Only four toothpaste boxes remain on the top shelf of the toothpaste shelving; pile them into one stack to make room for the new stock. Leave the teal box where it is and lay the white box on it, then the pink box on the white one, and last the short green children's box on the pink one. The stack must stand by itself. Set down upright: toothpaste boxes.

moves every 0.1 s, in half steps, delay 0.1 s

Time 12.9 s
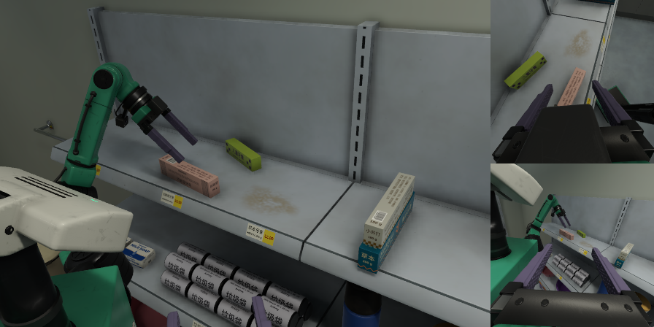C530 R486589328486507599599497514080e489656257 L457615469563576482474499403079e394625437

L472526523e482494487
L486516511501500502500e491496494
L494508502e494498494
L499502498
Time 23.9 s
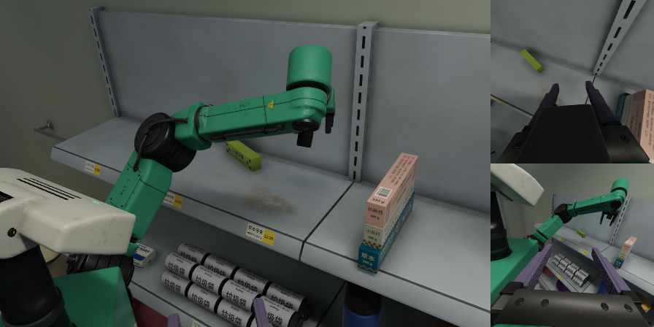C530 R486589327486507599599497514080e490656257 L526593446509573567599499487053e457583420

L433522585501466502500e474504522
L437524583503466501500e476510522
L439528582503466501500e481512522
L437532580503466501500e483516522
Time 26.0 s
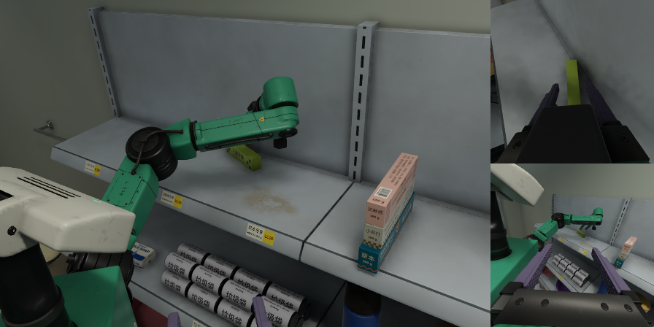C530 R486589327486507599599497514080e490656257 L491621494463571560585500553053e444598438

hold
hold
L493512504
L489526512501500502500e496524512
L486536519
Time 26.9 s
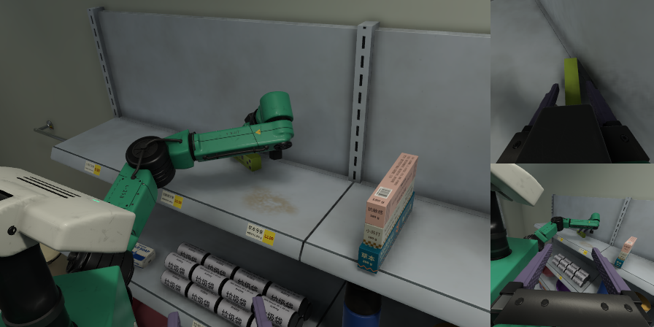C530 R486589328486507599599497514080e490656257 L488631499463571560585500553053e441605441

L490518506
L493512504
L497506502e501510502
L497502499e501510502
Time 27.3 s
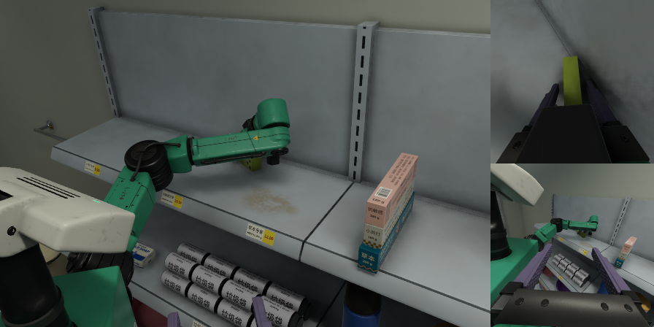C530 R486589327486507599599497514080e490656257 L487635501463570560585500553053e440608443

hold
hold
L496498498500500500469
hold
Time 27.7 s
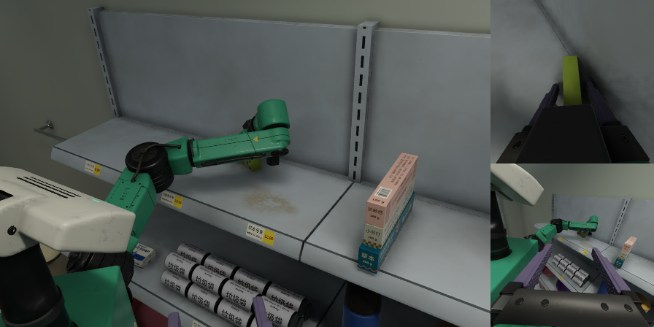C530 R486589328486507599599497514080e490656257 L487636502463571560585500553053e440609443

hold
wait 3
L498496497500500500490
hold
hold
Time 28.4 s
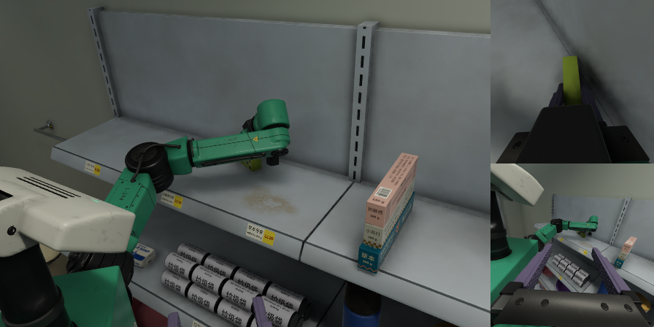C530 R486589328486507599599497514080e490656257 L487636501463571560585500553029e440609443

hold
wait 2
L500480496
L505462490
L523444469500506500500
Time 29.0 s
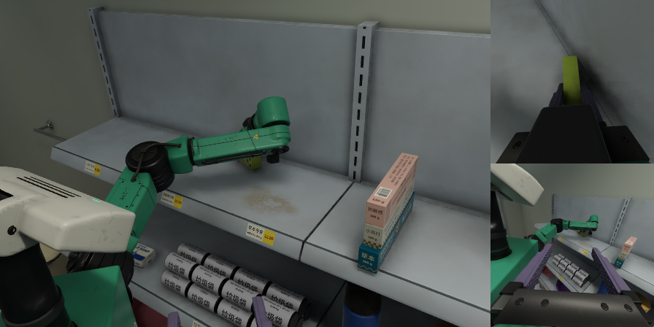C530 R486589328486507599599497514080e490656257 L487633501463571560585500553029e440609443

L541432445502512499500e525456479
L555434429503522501500e520450475
L562442422500530500500e518456476
L566450422500534500500e521466477
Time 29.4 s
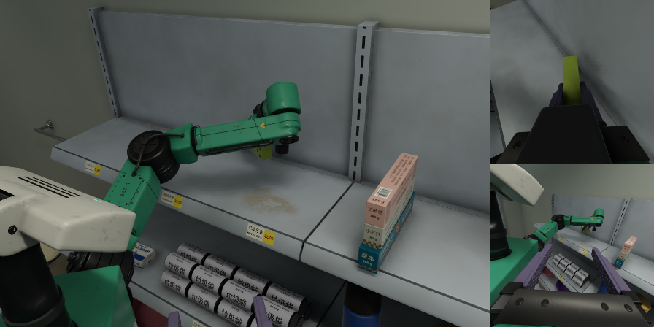C530 R486590328486507599599497514080e489656257 L498620490470570565591500541029e444601439

L568454421500536500500e524470475
L568458421499536498500e523470473
L570460420497536499500
L570462417500534500500
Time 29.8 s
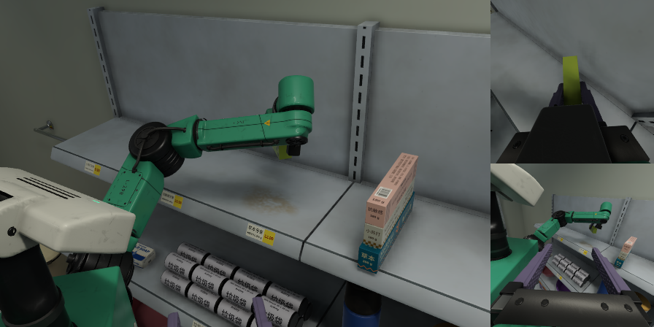C530 R486589327486507599599497514080e490656257 L513611473489570570599500516029e448594434

L570464417500534500500
L570464417499536498500
L570464417499536498500e531476459
L570466417500536500500e532476453
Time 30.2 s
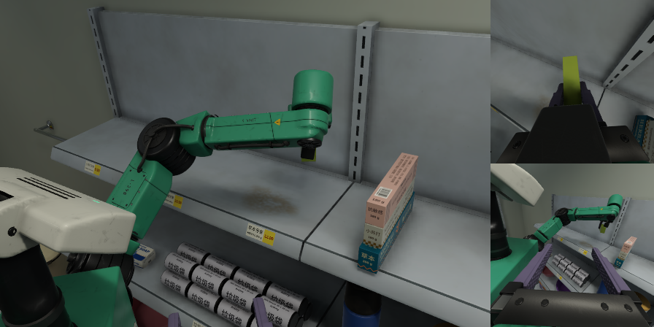C530 R486590327486507599599497514080e490656257 L529603454507570571599500489029e455589427

L571468414500536500500e535482451
L571470414499536498500e535488451
L571472414501536497500e535492447
L571474414502536499500e536494441
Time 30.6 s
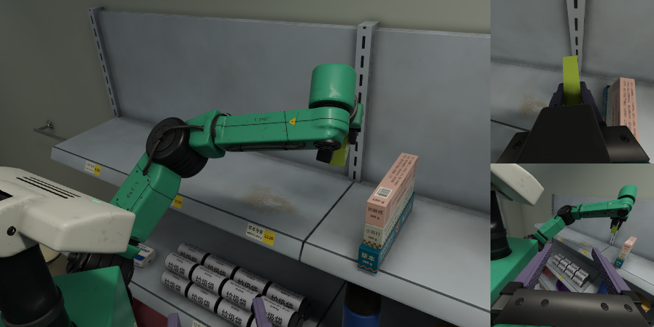C530 R486590327486507599599497514080e489656257 L543597438523571567594500467029e463584416

L569476415502534499500
L561482425499526498500
L548490438499516498500
L532498461
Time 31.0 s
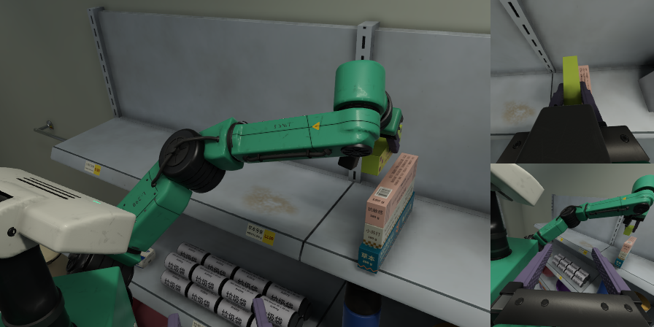C530 R486590327486507599599497514080e490656257 L559593420538571559584501446029e471584402

L515502479
L503502493502502499500
hold
L493498504499500498500
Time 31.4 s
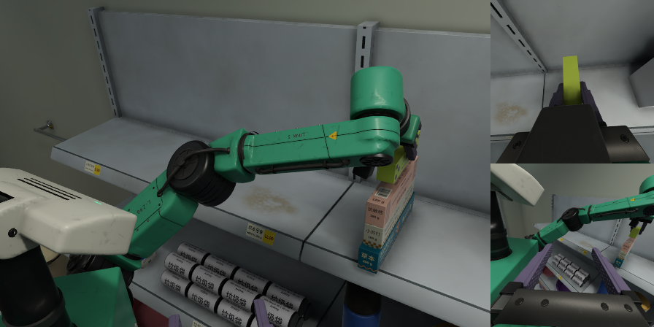C530 R486590327486507599599497514080e490656257 L564593413540570558582501443029e475586395

L495498503
L497502502
L497510502
L495518503
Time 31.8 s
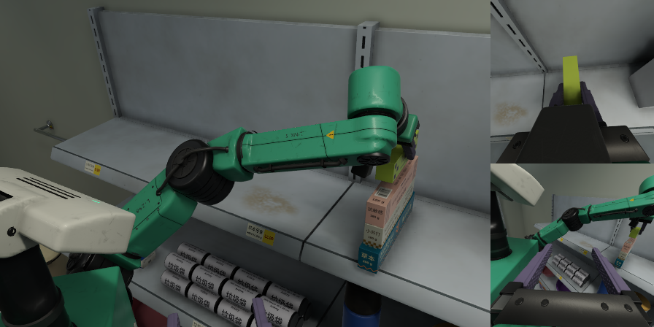C530 R486589327486507599599497514080e490656257 L564593414541570558582500443029e475586395

L493524504
L493524504498500501500
L495520503
L496516500
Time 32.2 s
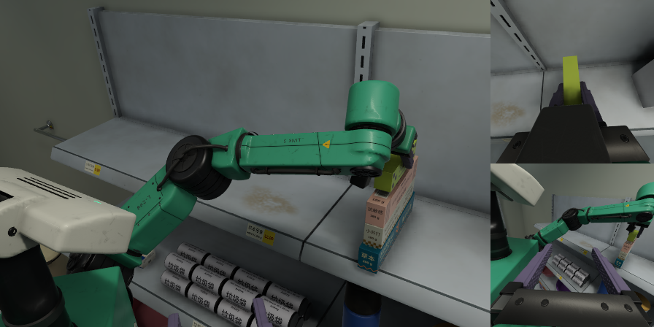C530 R486589327486507599599497514080e490656257 L564599414541571558582500443029e474586400

L494510499
L496506500
hold
L496500500500500500535
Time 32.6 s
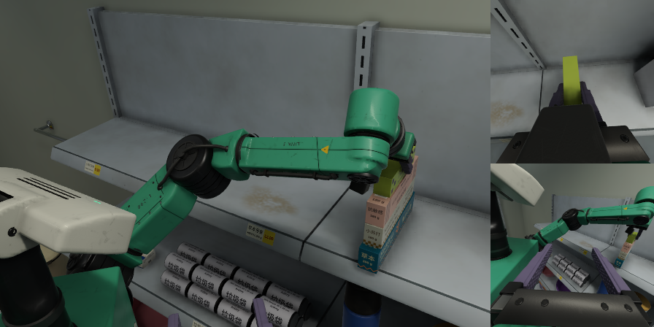C530 R486590327486507599599497514080e490656257 L564601414541571558582500443029e474587402

hold
hold
hold
hold
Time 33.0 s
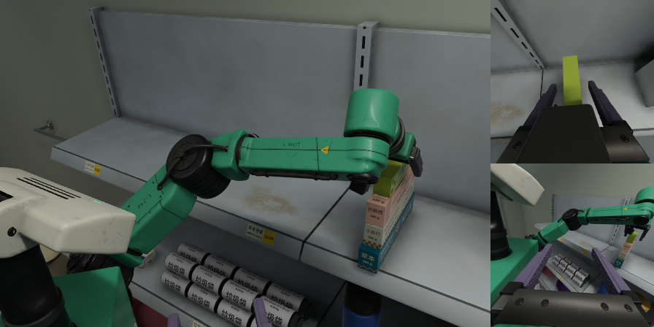C530 R486590327486507599599497514080e490656257 L564601414541571558582500443064e474587402

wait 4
L497498502
L495498503e496496498
L495500503
hold
hold
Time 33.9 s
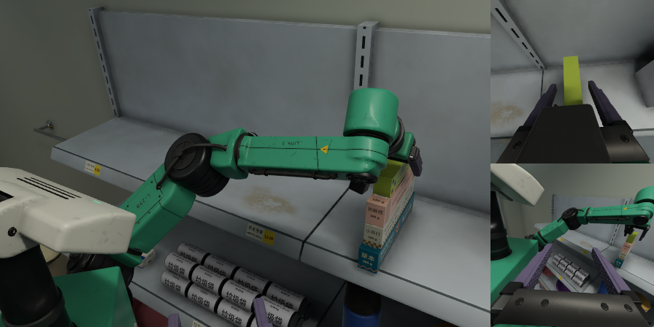C530 R486590327486507599599497514080e489656257 L563601415541571558582500443064e473586402

hold
L490484492
L483466480
L467450459500502500500
L453442438502506499500
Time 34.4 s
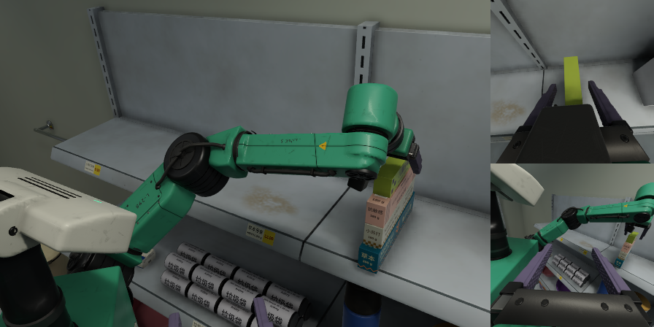C530 R486590327486507599599497514080e489656257 L562598413541571558582500443064e473585401

L444446424504516495500
L442456416506528494500e456468521
L440464413507534493500e455472522
L441472415507534493500e461478520
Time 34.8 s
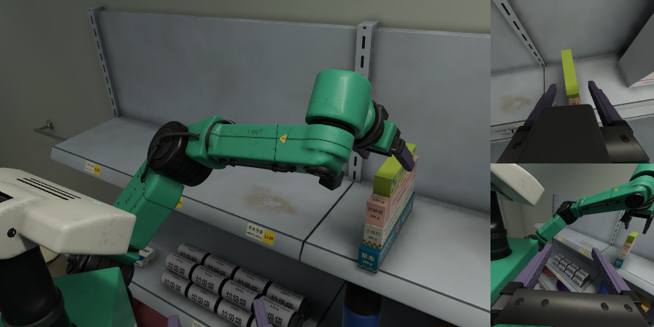C530 R486590327486507599599497514080e489656257 L552587397550568554574500433064e466578402

L448480422504530495500e471484514
L457486433502524496500e478488507
L470492453502514499500
L480496472500506500500
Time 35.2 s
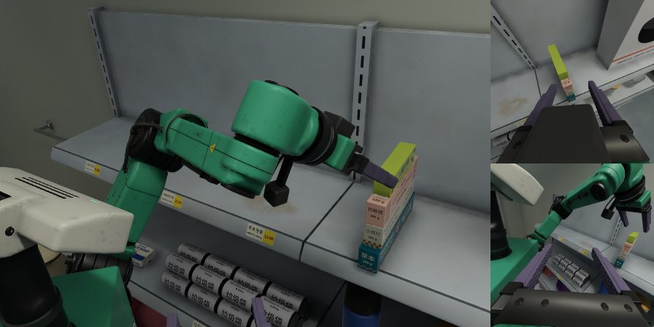C530 R486589327486507599599497514080e489656257 L541582379564562545557500418064e458574405

L490498488
hold
hold
hold
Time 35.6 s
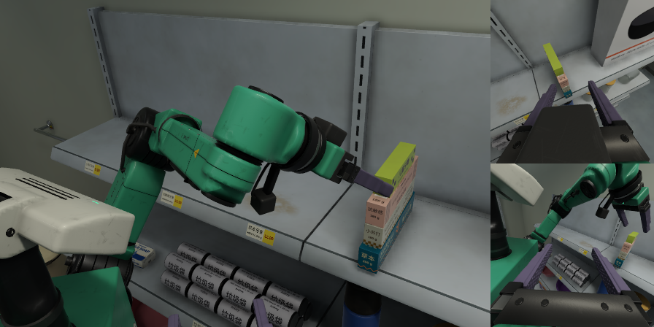C530 R486590327486507599599497514080e489656257 L539581375566562543555500416064e458574404

hold
hold
hold
hold
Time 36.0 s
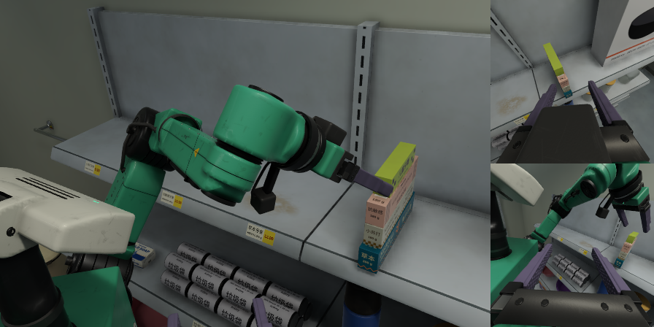C530 R486589327486507599599497514080e489656257 L539581376565562543555500416064e458574404

hold
hold
hold
hold
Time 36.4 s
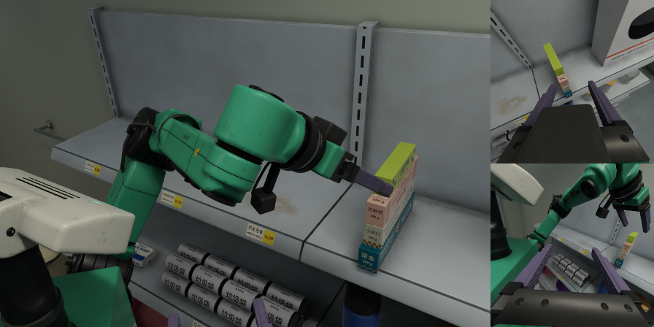C530 R486590327486507599599497514080e489656257 L539581376565562543555500416064e458574404

done
